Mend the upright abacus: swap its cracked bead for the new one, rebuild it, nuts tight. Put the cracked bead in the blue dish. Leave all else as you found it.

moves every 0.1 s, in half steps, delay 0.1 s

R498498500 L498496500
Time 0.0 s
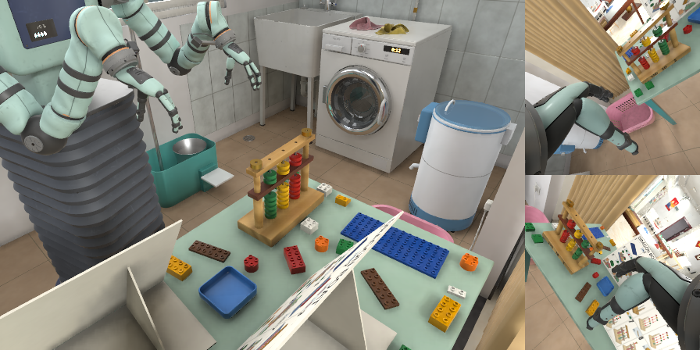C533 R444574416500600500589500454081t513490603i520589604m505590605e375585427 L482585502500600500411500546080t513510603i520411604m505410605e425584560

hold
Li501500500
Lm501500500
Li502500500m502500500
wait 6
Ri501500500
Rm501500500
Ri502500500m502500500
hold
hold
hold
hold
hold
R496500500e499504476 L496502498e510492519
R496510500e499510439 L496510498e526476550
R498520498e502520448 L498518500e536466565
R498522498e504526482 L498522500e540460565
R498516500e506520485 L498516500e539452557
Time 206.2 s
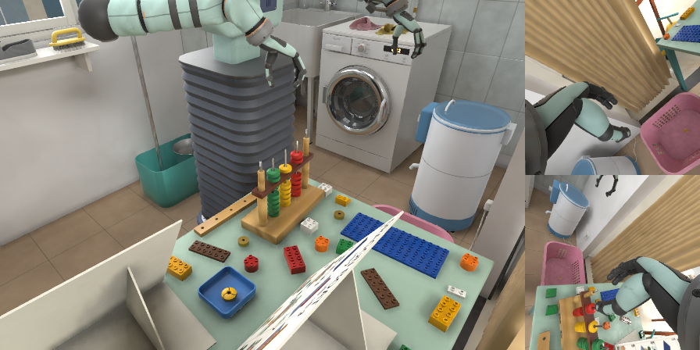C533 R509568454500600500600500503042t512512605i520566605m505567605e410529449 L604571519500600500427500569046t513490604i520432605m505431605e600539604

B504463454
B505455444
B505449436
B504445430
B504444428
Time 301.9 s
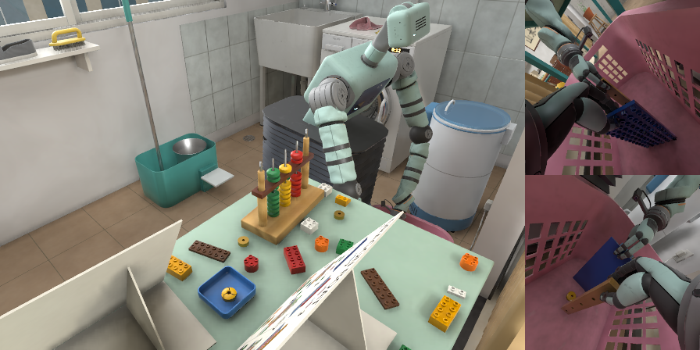C533 R613776504508599509563488577007t513528604i519547605m504547605e564671486 L627774528494599489551512585000t505470603i520458604m504455605e663674589

L500494502500500498500
hold
Li499501500m497511494
hold
hold
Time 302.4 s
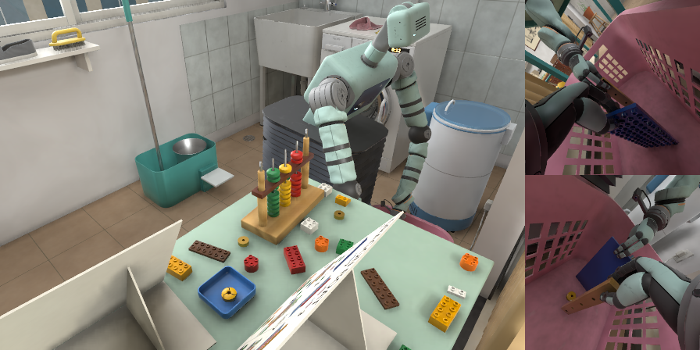C533 R613776504508599509563488576007t513528604i519547605m504547605e564671486 L627774528494599489551512585000t504469603i520459604m508456605e663674590

Rt499516494 L498496500500504500500
L498496498500508500500i499503499m496512493
R500496500 L500498496500510500500
L505498495500514500500
L509498493500516500500
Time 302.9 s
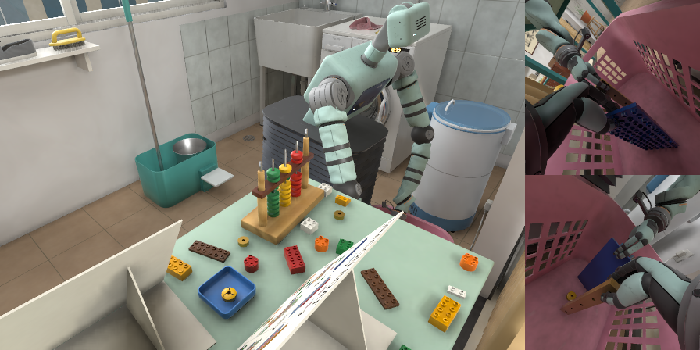C533 R613776504508599509563488576007t512528604i519547605m504548605e564671486 L627774528494599489555512583000t504469603i519459605m508455605e664672584

L507498493500518500500
L505498493502518500500t502485495m496513492
L505498493502516500500
L504498497500512500500
L502496498
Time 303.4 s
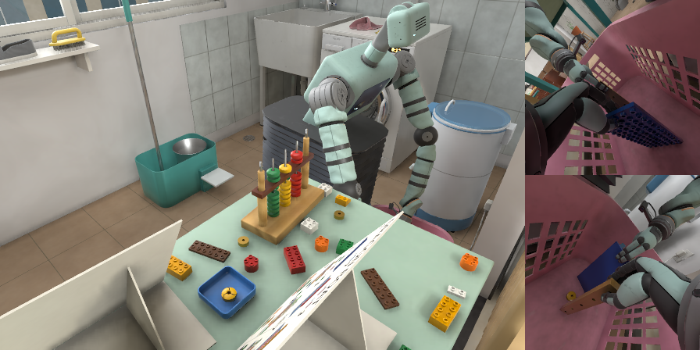C533 R613776504508599509563488577007t511528604i519547605m504548605e564671486 L629775525491599491568512572000t504469603i519459605m507456605e660667571

Rt502516494 L500496500500502498500
hold
L500498502
L500498502500500500500
Lm497514492
